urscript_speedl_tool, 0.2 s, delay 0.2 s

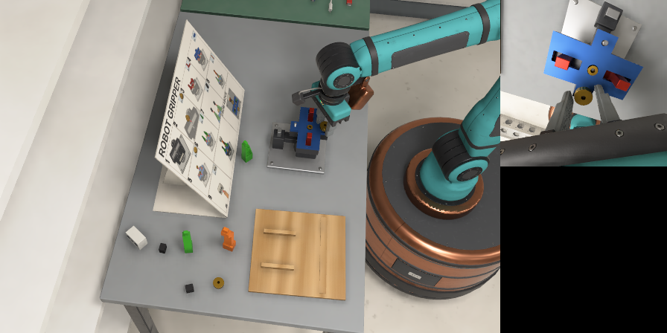R 210 1141 827, 0 100 0, -44 0 90, 34. Camera 2082, 1 85 52, 100 -2 0

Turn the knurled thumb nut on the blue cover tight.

speedl(in_tool([0.000, 0.000, -0.005, -0.04, 0.01, -0.49]), a=5)
rq_move(175)
